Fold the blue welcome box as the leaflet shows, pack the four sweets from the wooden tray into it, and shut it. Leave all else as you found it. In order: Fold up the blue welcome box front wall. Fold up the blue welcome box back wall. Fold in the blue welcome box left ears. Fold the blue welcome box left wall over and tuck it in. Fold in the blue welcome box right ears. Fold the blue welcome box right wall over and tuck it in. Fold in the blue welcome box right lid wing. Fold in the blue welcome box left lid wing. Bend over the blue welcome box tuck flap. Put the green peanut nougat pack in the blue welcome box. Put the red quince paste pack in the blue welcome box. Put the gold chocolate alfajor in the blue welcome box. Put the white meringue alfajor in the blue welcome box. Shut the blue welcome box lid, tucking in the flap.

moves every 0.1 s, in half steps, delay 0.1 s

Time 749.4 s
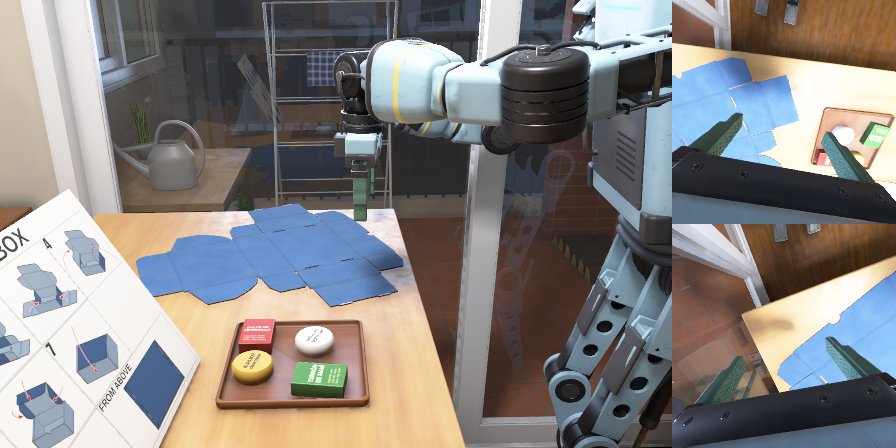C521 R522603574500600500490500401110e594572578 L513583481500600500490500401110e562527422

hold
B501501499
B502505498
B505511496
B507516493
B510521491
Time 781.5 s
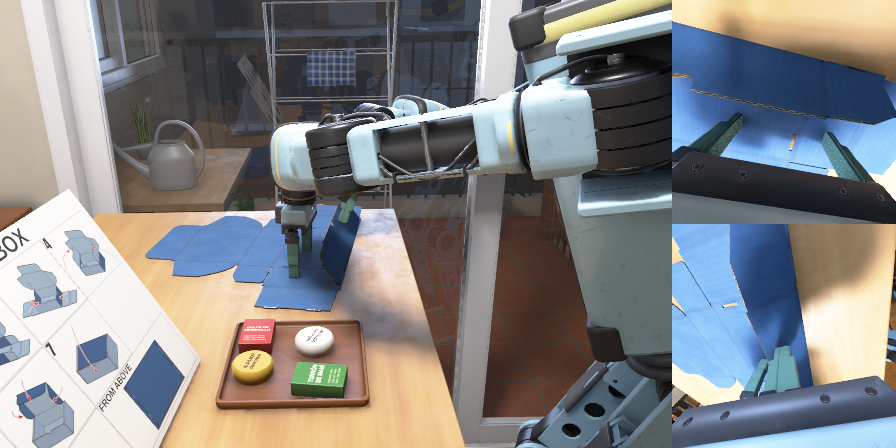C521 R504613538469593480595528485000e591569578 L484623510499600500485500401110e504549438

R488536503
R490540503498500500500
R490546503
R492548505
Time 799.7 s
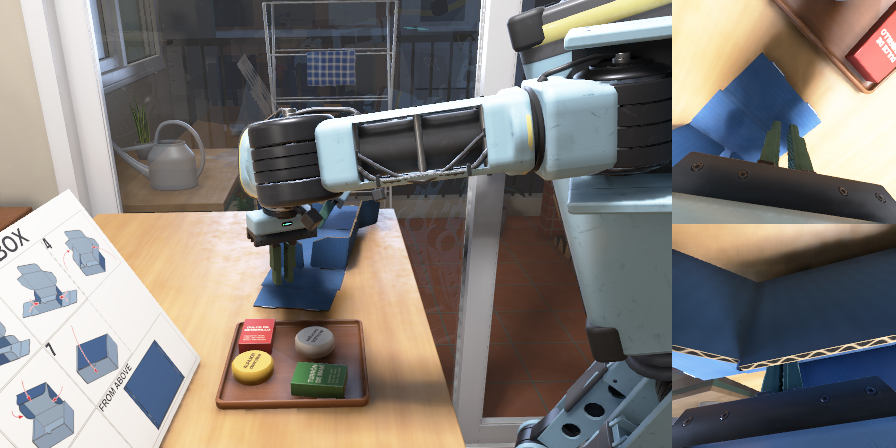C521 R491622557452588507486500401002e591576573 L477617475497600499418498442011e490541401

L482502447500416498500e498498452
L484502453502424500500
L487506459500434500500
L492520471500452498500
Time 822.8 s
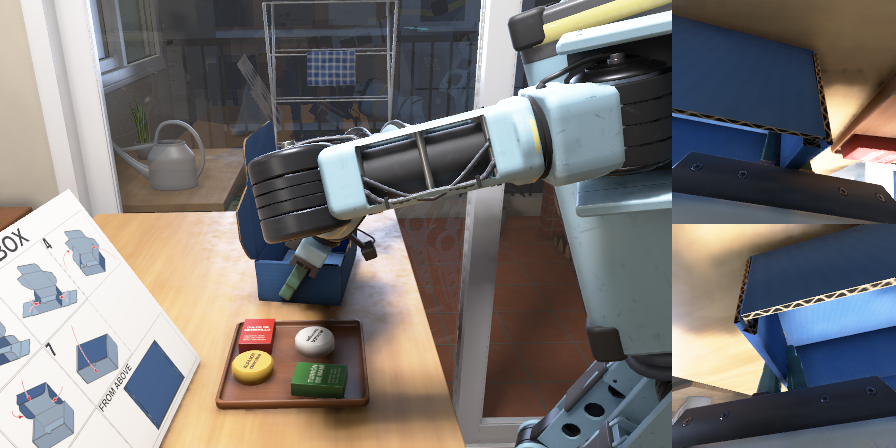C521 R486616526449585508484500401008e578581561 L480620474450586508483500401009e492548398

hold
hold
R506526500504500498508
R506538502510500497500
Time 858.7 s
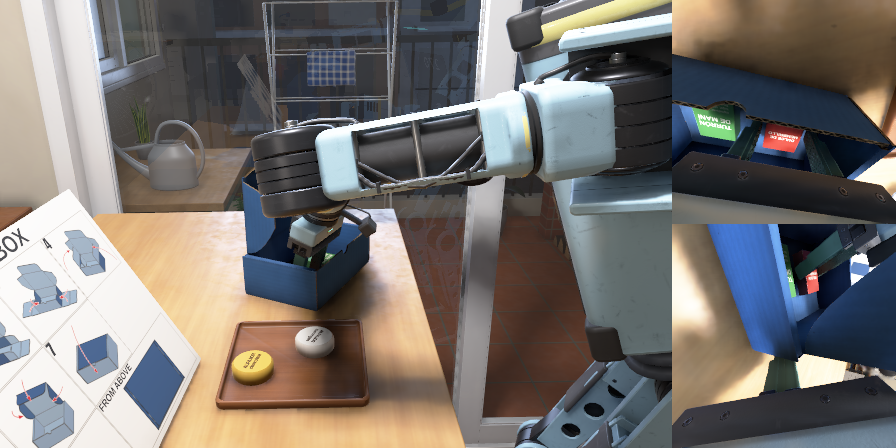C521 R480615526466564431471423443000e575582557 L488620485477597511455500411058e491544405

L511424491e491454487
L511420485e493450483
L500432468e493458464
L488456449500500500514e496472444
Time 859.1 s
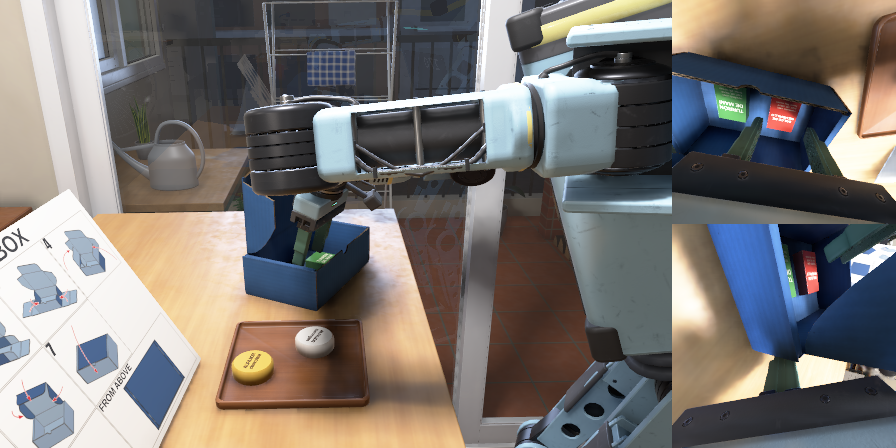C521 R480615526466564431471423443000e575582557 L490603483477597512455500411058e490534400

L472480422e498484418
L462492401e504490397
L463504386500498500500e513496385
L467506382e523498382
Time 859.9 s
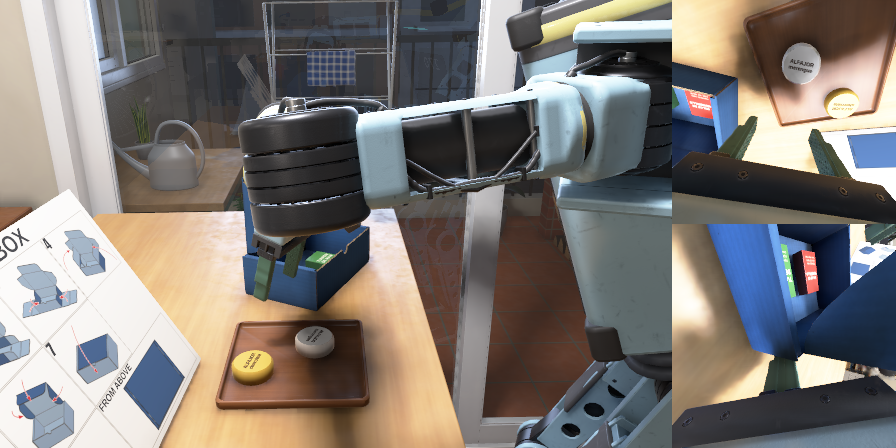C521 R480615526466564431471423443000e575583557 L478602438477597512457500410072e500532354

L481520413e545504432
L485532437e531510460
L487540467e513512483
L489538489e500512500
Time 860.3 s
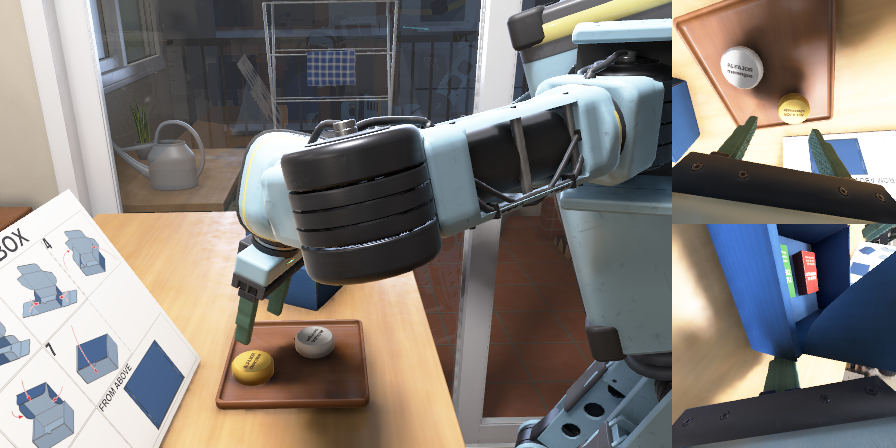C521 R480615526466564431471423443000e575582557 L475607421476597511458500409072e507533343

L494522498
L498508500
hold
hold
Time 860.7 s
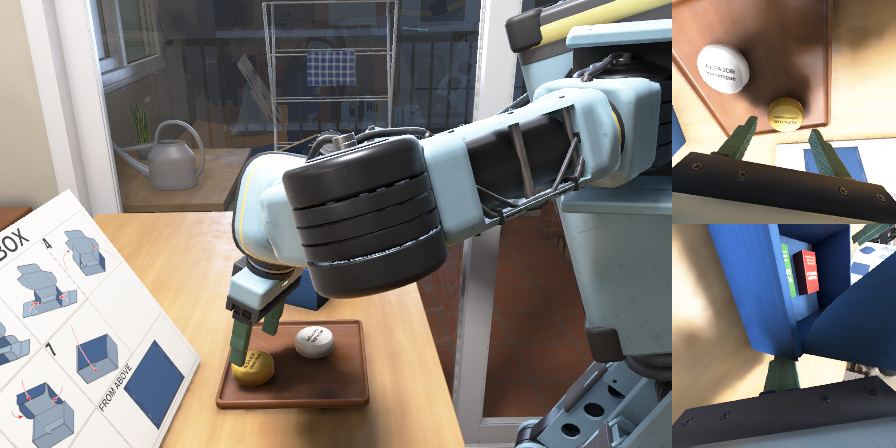C521 R480615526466564431471423443000e575582557 L474611420476597511458500409072e507534344

L496524500
L494548500
L496546498
L498528498
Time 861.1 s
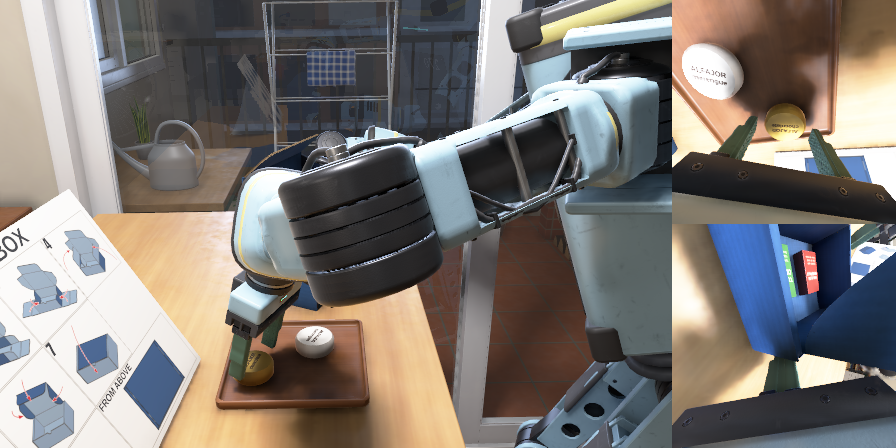C521 R480615526466564431471423443000e575582557 L473619420477597510458500409072e506537346

L500514500
hold
L500502500
L500500500500500500497
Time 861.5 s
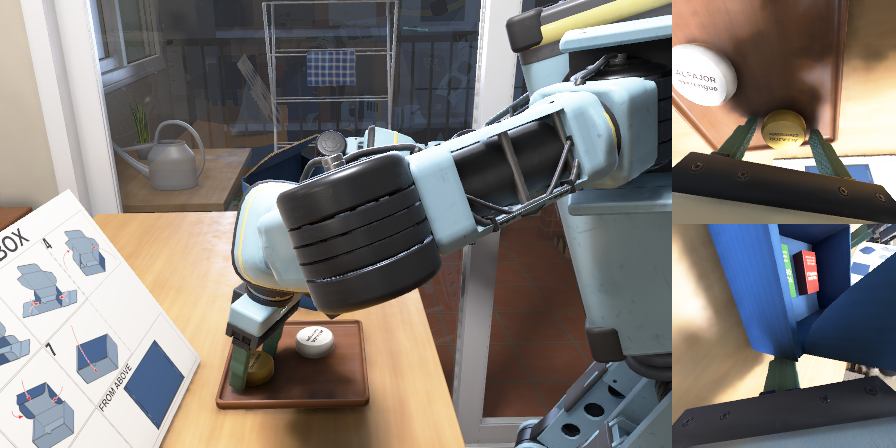C521 R480615526466564431471423443000e575582557 L473621420476597511458500409072e506538346

L500500500
L500500500500500500497
L500500500500500500497
hold
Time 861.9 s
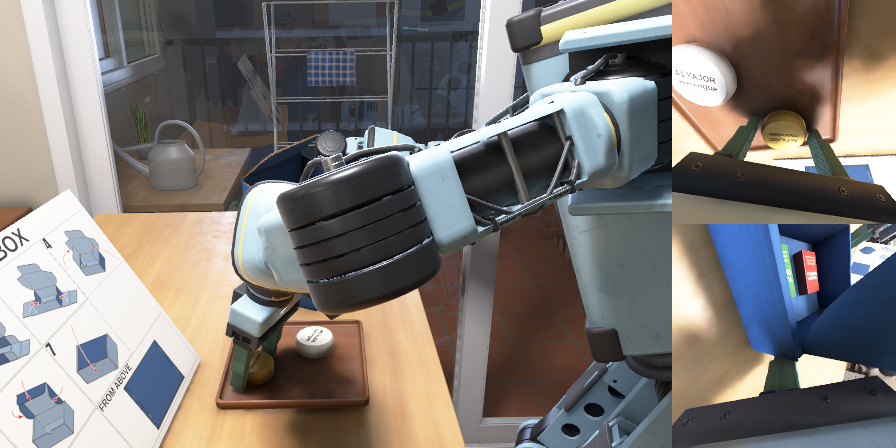C521 R480615526466564431471423443000e575582557 L473621420476597510458500409066e506538346

L500500500500500500497
hold
L500500500500500500497
hold
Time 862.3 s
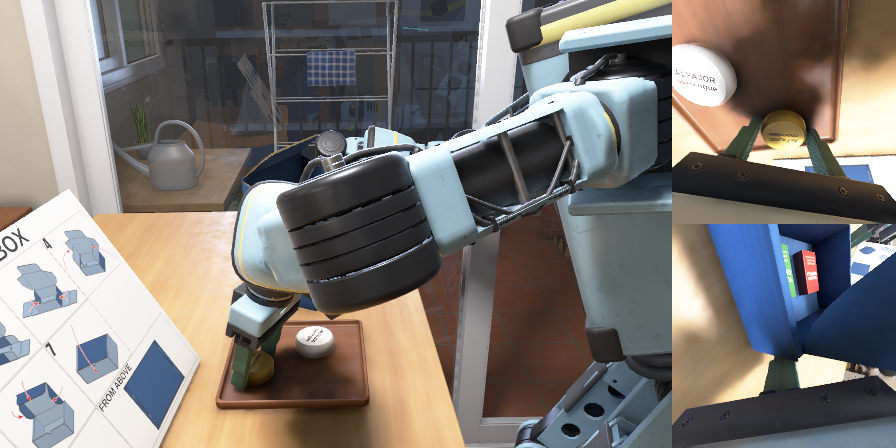C521 R480615526466564431471423443000e575582557 L473621420476597510458500409060e506538346

L500500500500500500497
hold
L500500500500500500497
hold
L500500500500500500497
L500500500500500500497
L500500500500500500497
L500500500500500500497
hold
L500500500500500500497
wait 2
L500474500
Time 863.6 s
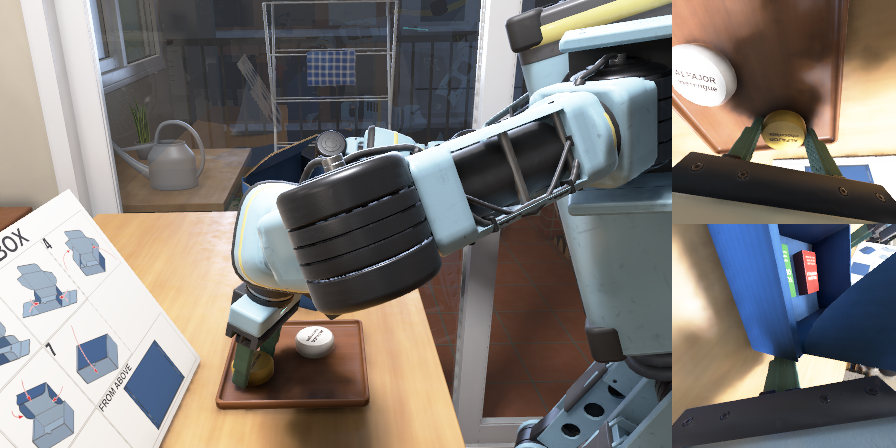C521 R480615526466564431471423443000e575582557 L473621420476597511458500409057e506538346

L502446502
L503428508e503470492
L505428518e496470502
L507442544e480478526
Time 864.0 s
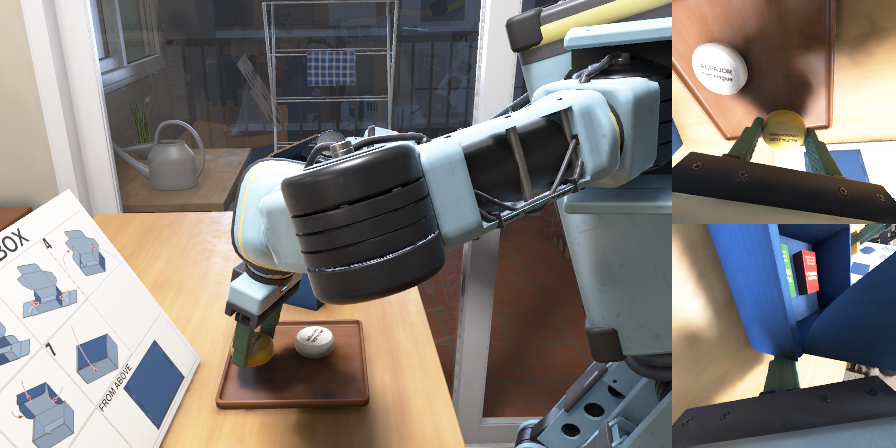C521 R480615526466564431471423443000e575582557 L473609421476597511458500409057e506533345

L514464571500502500500e464490553
L518476599500504500500e452496580
L521482617500504500500e448498600
L525488622e450500612
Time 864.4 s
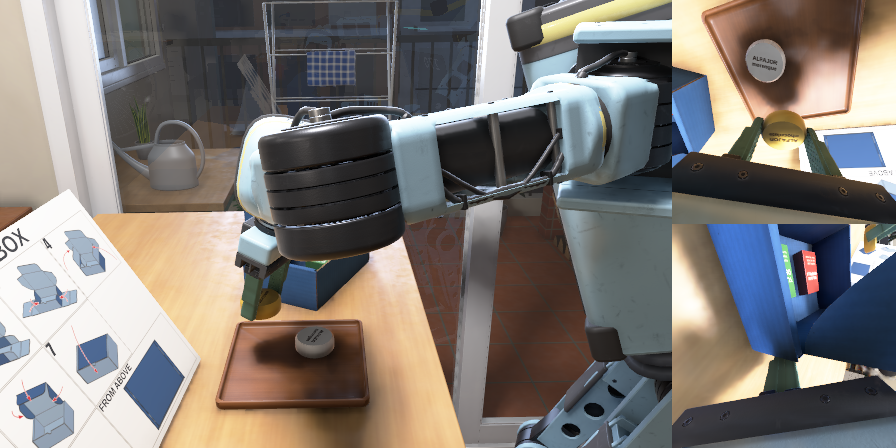C521 R480615526466564431471423443000e575582557 L476601438476597511457500410057e497531361

L529490622500504500500e461500615
L537492621e471502617
L545494619e481504620
L551500614e489508619
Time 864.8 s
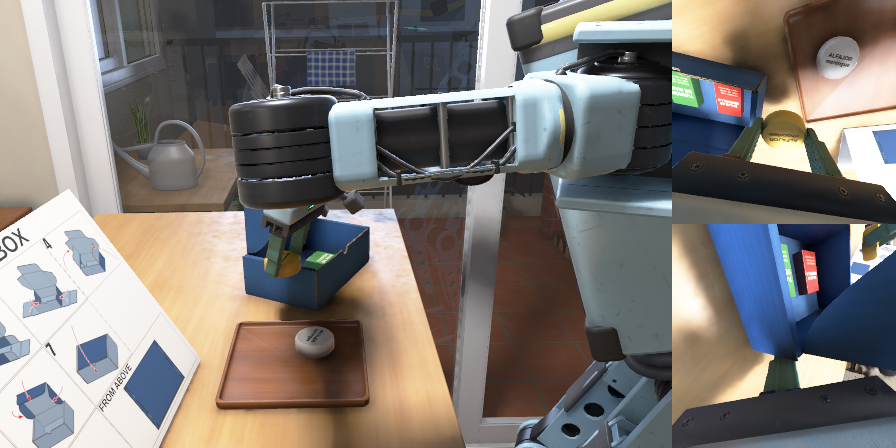C521 R480615526466564431471423443000e575582557 L483599465477597511455500411057e490532387

L551498614e499506620
L549500611e509508616
L546500605e516506607
L539508587
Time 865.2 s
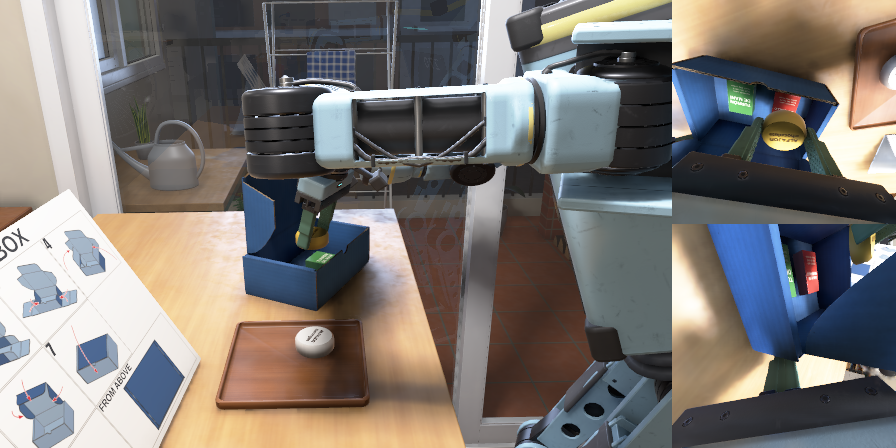C521 R480615526466564431471423443000e575582557 L494599490477597511455500411057e491533412

L527518568
L510536547
L498554530
L491558515
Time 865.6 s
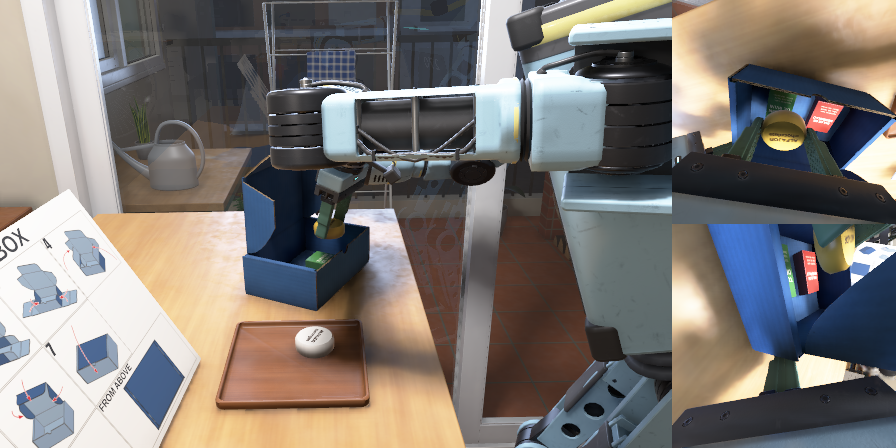C521 R480615526466564431471423443000e575582557 L499605503477597511455500411057e495539424

L488552507
L492538503e504516506
L498526500e502506504
L500512500
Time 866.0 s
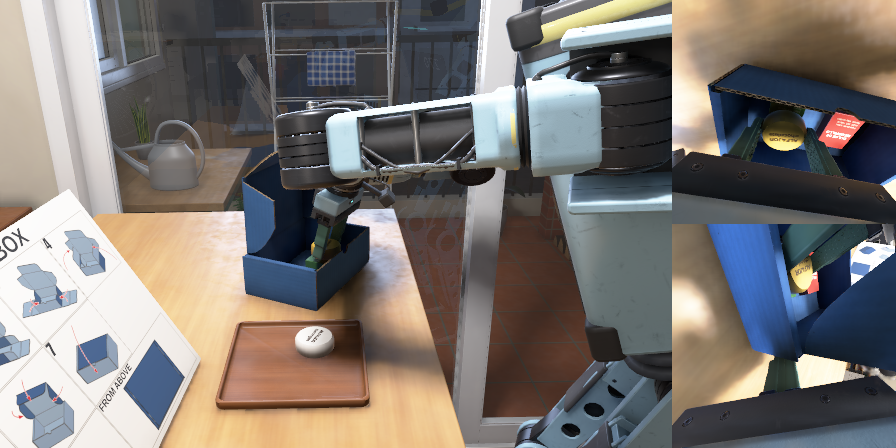C521 R480615526466564431471423443000e575582557 L497615505477597511455500411057e496543425

L500504500500500500511
hold
hold
hold
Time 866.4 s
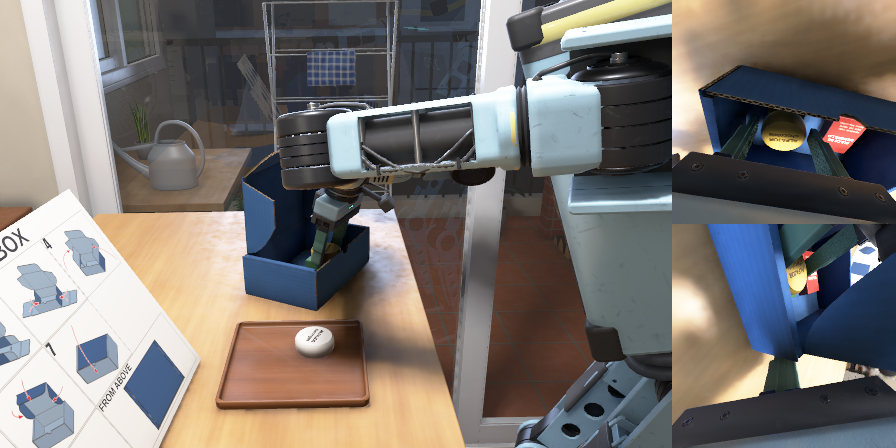C521 R480615526466564431471423443000e575582557 L497616505477597511455500411068e496543425

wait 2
L506476498
L512450493
L511434487
L510434479
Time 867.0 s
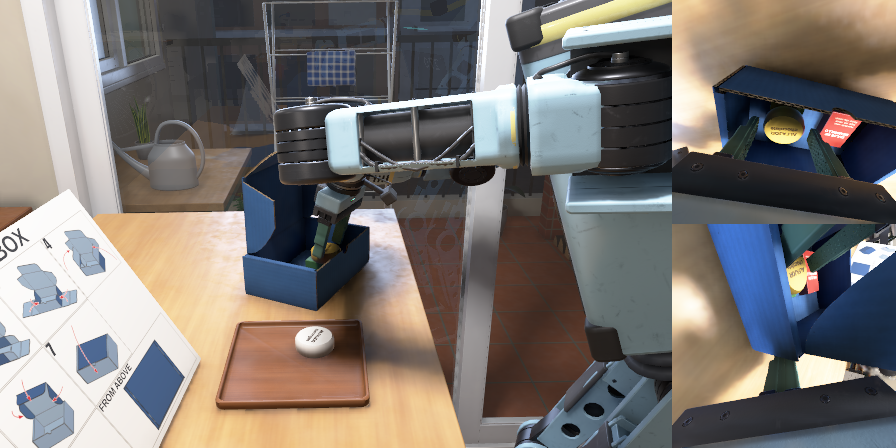C521 R480615526466564431471423443000e575582557 L499609504477597512455500411068e495539423

L499448466
L484468449500500500504e482474449
L468486424e480480425
L457496405e480488401
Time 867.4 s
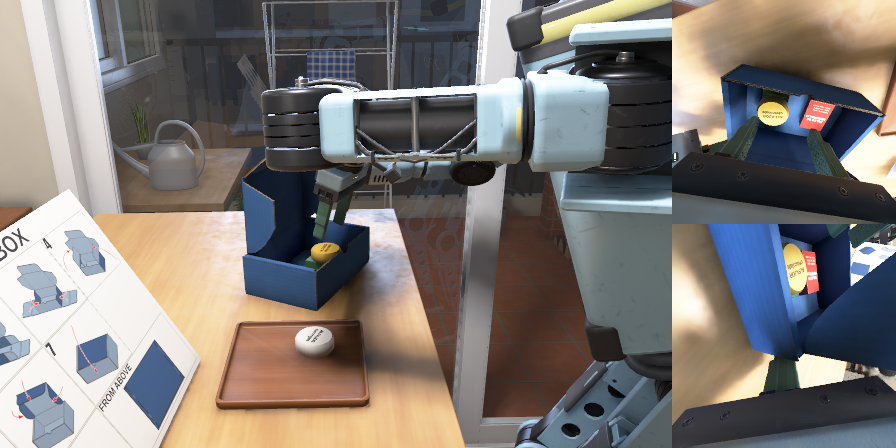C521 R480615526466564431471423443000e575582557 L497599495476596512455500411072e491533412

L450500392e485494387
L449500390e495494386
L460500395e504494393
L475504404e511496403
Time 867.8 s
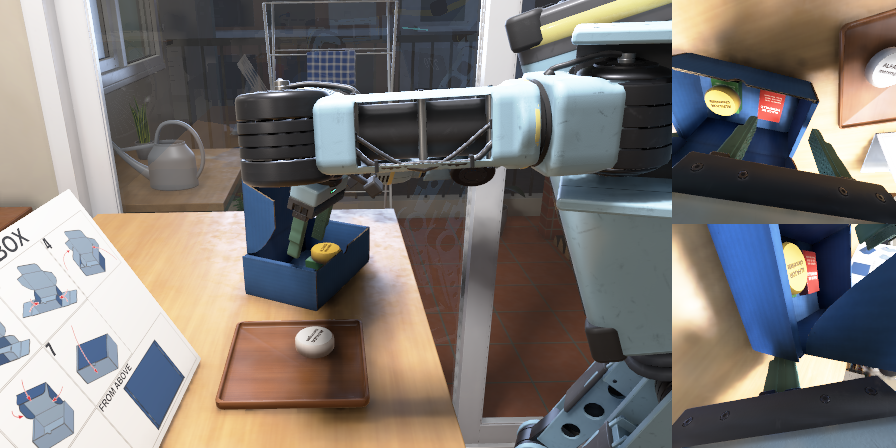C521 R480615526466564432471423443000e575582557 L487599472476596512455500411072e490532387

L499510406498498500500e515502409
L521512408498496500500e519502414
L537516405500496500500e525504412
L541518407500496500500
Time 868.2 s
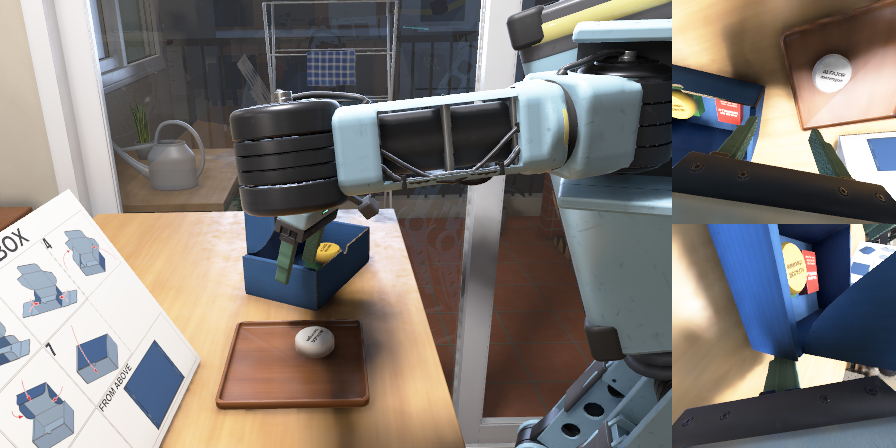C521 R480615526466564431471423443000e575582557 L488601451476596511456500410072e494532367

L534526423500496498500
L522534444
L508542469498498500500
L499538490
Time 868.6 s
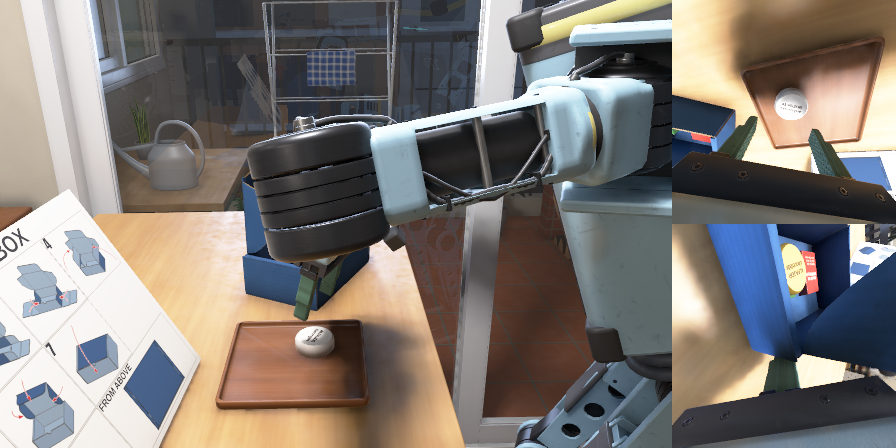C521 R480615526466564431471423443000e575582557 L494607436476597511458500409072e500536355

L498524500
hold
hold
hold
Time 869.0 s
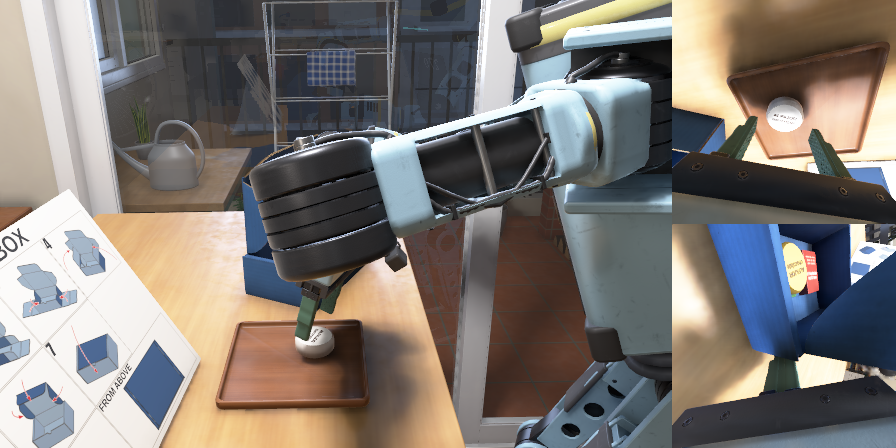C521 R480615526466564431471423443000e575582557 L494611435476596510458500409072e500537356

L500524502
L502548502
L502546502
L500528502e499508508
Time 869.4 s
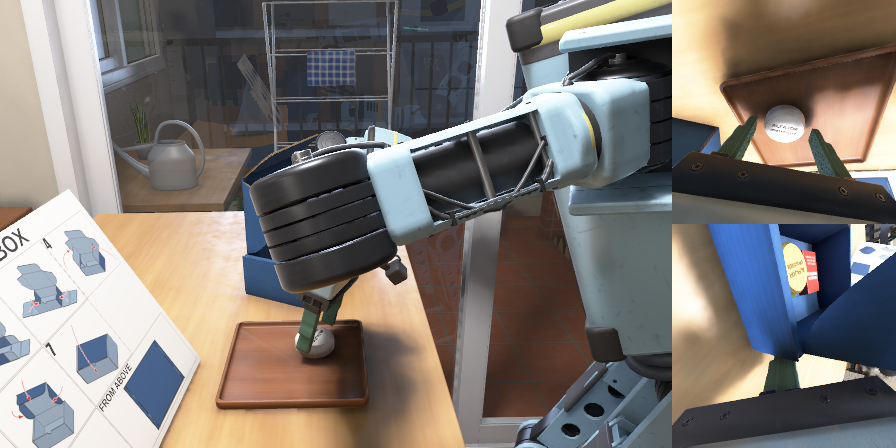C521 R480615526466564431471423443000e575582557 L494619436476597510459499409072e499541357

L500514500
L500506500
hold
hold
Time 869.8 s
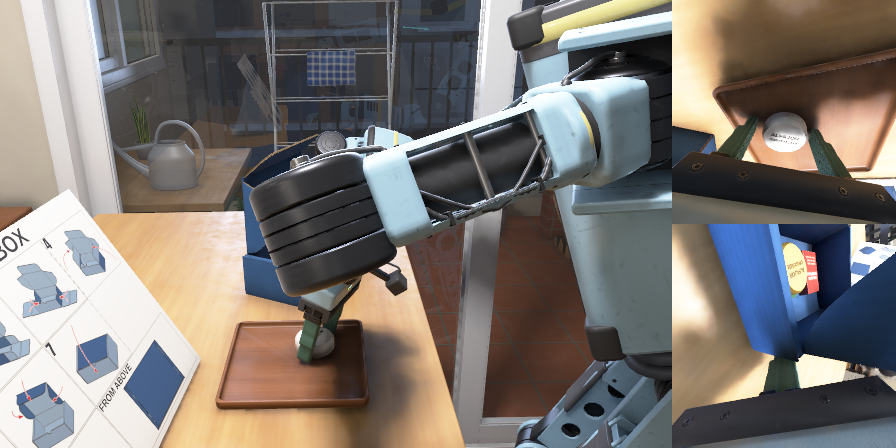C521 R480615526466564431471423443000e575582556 L495621436476597510458500409072e499541358

L500498500500500500497
L500500500
L500500500500500500497
hold
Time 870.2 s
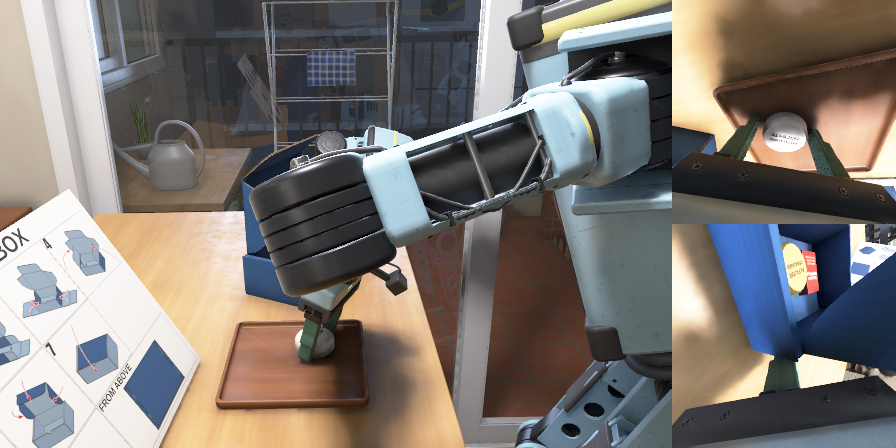C521 R480615526466564431471423443000e575582557 L495621436476597510458500409066e499541358

L500500500500500500497
hold
L500500500500500500497
hold
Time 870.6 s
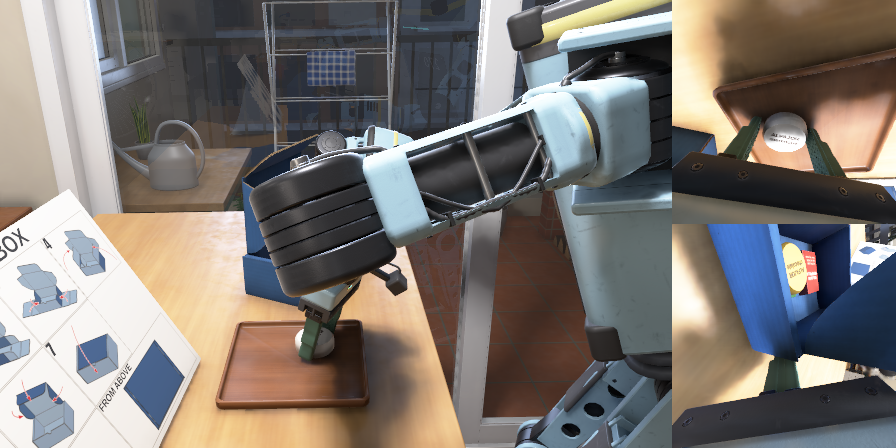C521 R480615526466564431471423443000e575582557 L495621436476597510458500409060e499541358

L500500500500500500497
hold
L500500500500500500497
hold
L500500500500500500497
L500500500500500500497
L500500500500500500497
L500500500500500500497
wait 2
L500476500500500500497
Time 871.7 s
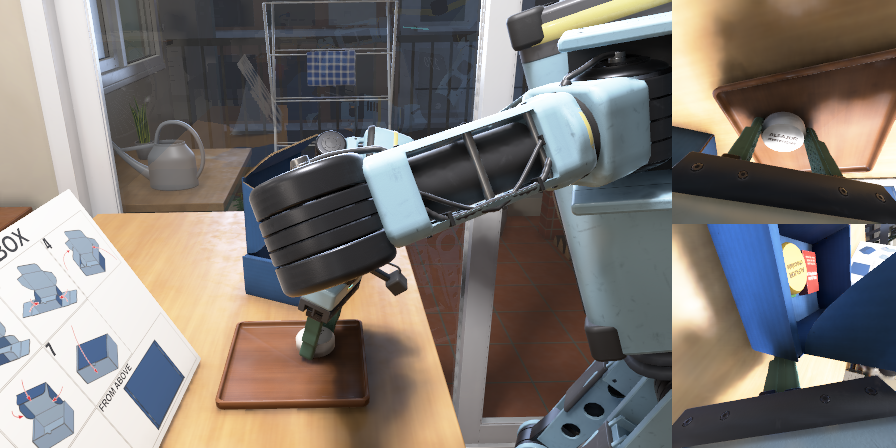C521 R480615526466564431471423443000e575582557 L495621436476597510458499409057e499541358

L500448500
L496430504
L493428515
L481440536500502498500e482464527
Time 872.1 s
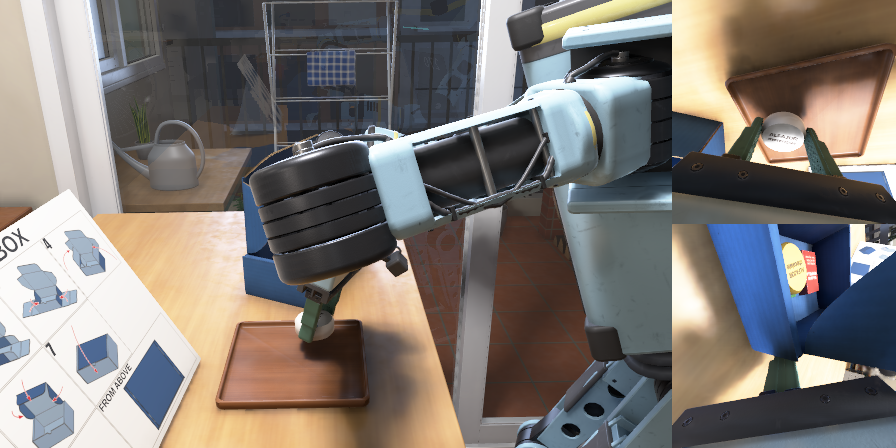C521 R480615526466564431471423443000e575582557 L494609436476596510459499409057e499536357

L466456557
L454470576500504500500
L451478590
L467488591500504500500
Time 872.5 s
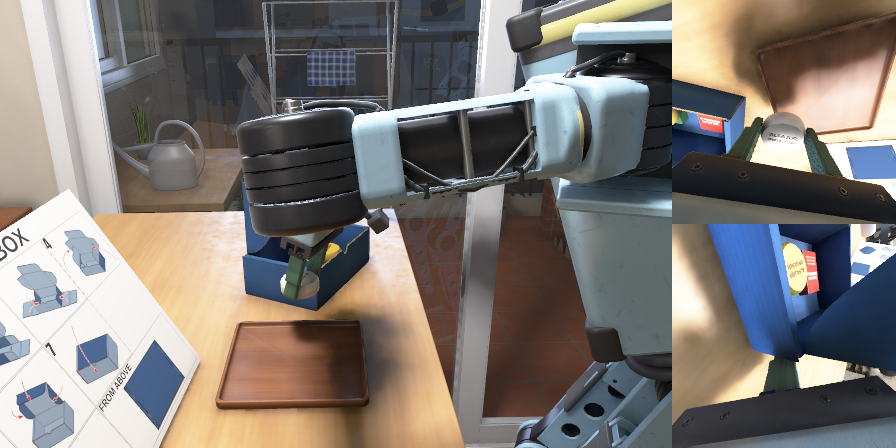C521 R480615526466564432471423443000e575582557 L486601450477597511456500410057e493532371

L491492591
L515496593e485498593
L531498596e491498597
L531506588e497506589
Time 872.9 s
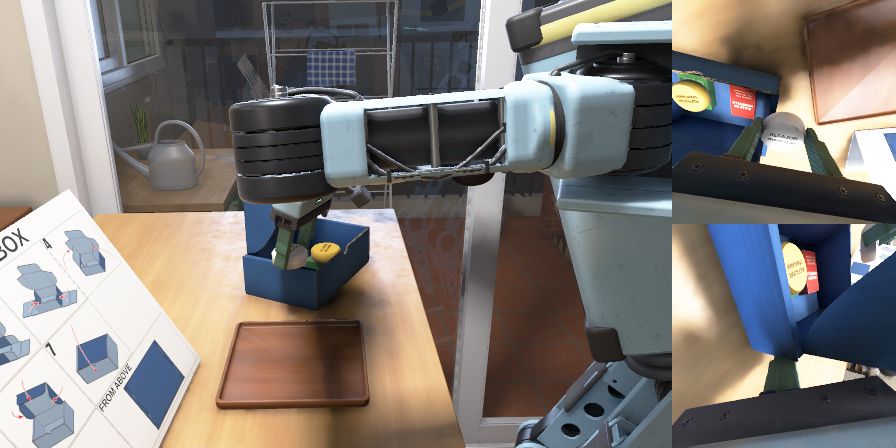C521 R480615526466564432471423442000e575582557 L485599470477597511455499411057e489532392

L524518572e502514574
L510538549
L498554530
L491560515
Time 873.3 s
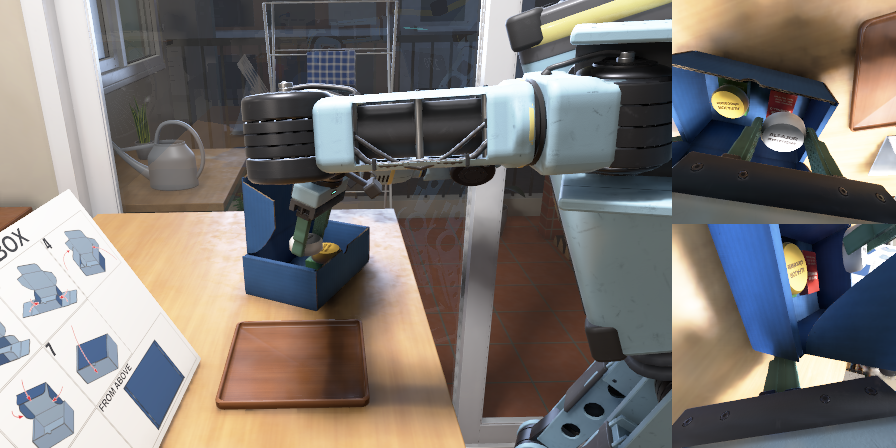C521 R480615526466564431471423443000e575582557 L489605484477597511455499411057e490537404

L488550507
L494536502
L498526500
L500512500
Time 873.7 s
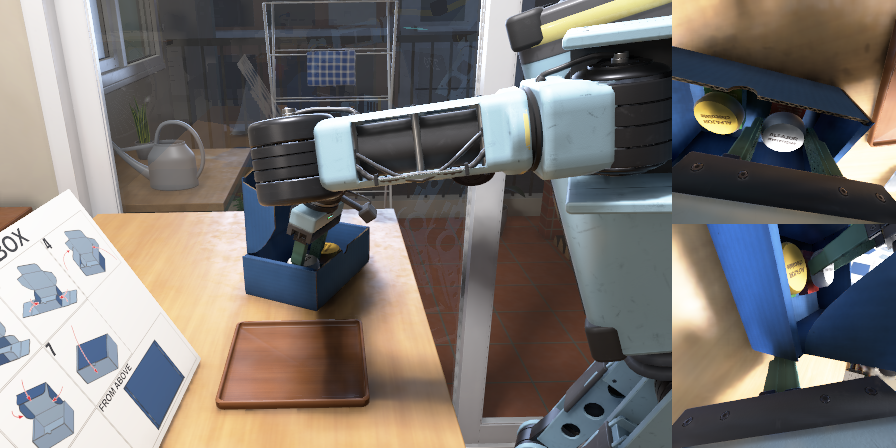C521 R480615526466564431471423443000e575582557 L488615486477597511455500411057e491542406

L500504500500500502511
L500500500
L500500500500500500500
hold
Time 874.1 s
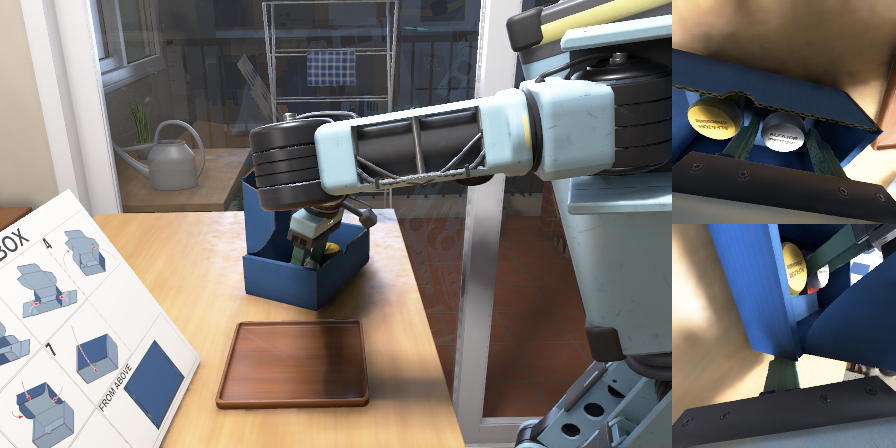C521 R480615526466564431471423443000e575582557 L488616486476596511455499411068e491542406

hold
hold
L506472498494516504500e496472500
L512438497489536509503e494448500
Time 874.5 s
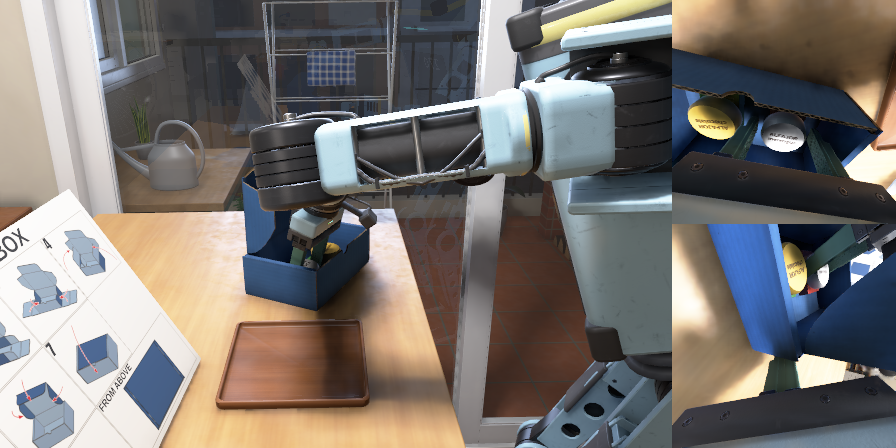C521 R480615526466564431471423443000e575582557 L488614485476596511451498413068e491540406

L520402498485554515500e494426500
L528382498479566518500e496414502
L536374499477572520500e503408508
L538376503477572520500e509408509
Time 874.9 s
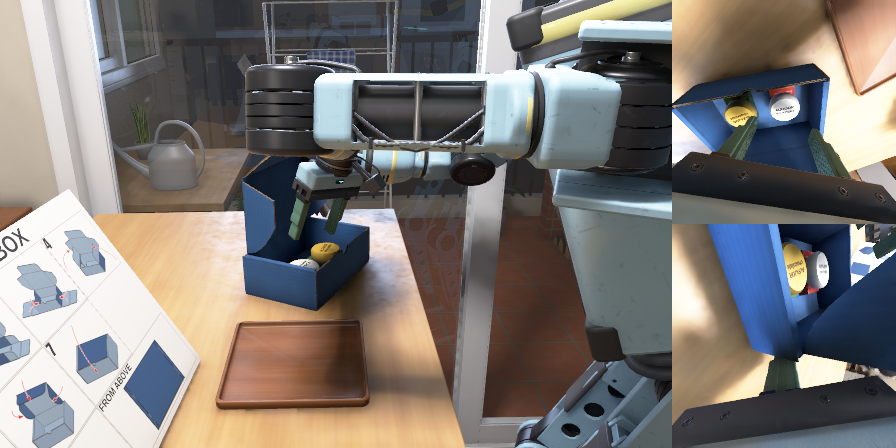C521 R480615526466564431471423443000e575582557 L494590485468594511419479445071e490523406

L529384512477568520500
L516396523479564518500
L497396536479564518500
L481392546479564518500
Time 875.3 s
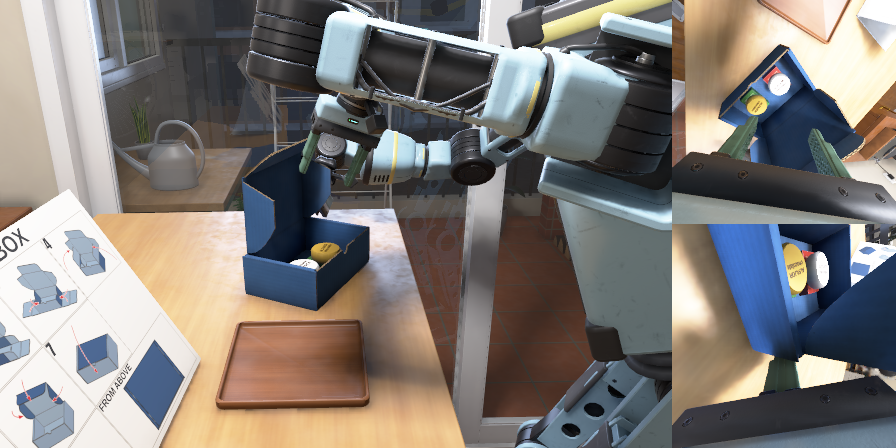C521 R480615526466564431471423443000e575582557 L497566490461591515408461495071e493507409

L472402550481558515500e520450521
L466422549485552513500e518462521
L452448548489540511500e512482521
L436474549493526509500e508498527
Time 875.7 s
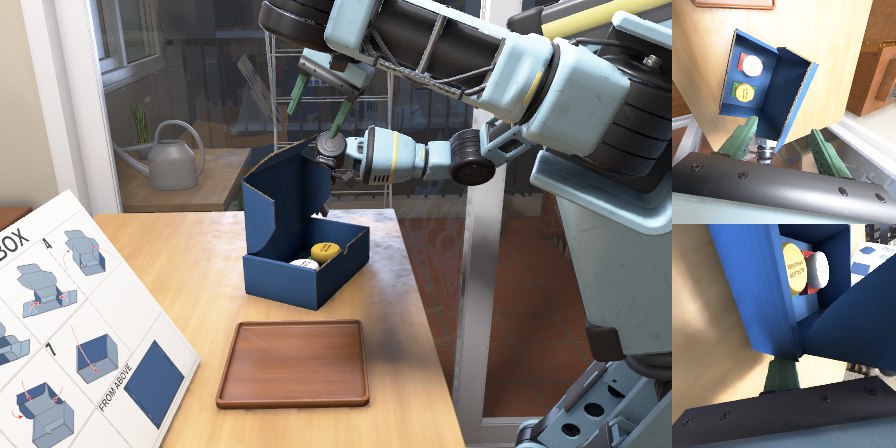C521 R480615526466564431471423443000e575582557 L489549501459589520418454534071e497499414

L417504548496514504500e503518534
L408522549e501532538
L415530543e503532540
L432522533e505526534
